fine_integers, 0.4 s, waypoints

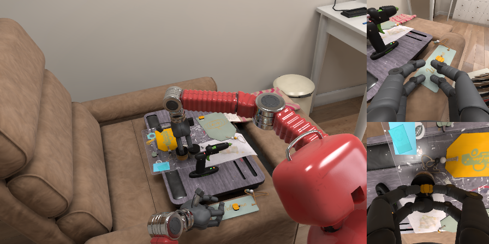R 771 -327 111, -8 -7 -99, 63 -78 0, 21, tips 18 -20 130, 18 17 129, -18 16 129, -18 -15 129. L 534 -103 125, -23 -84 -50, -96 27 -1, 9, tips 18 13 146, 18 -13 147, -18 -12 146, -18 13 147. Camera 237 512 990, 43 -67 -60, -87 -49 -7
77067,-32676,11088,29217,10398,-1551,2094,1842,-2038,12966,1842,1656,12941,-1842,1567,12919,-1842,-1482,12884,53439,-10329,12526,13239,-17452,7742,947,1842,1270,14635,1842,-1276,14706,-1842,-1239,14645,-1842,1282,14654

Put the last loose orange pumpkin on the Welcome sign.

77044,-32713,11371,29218,10401,-1562,499,1842,-1700,12883,1842,1234,12839,-1842,1237,12857,-1842,-1195,12854,53473,-10292,12164,13268,-17479,7698,937,1842,1265,14606,1842,-1267,14710,-1842,-1439,14645,-1842,1444,14771
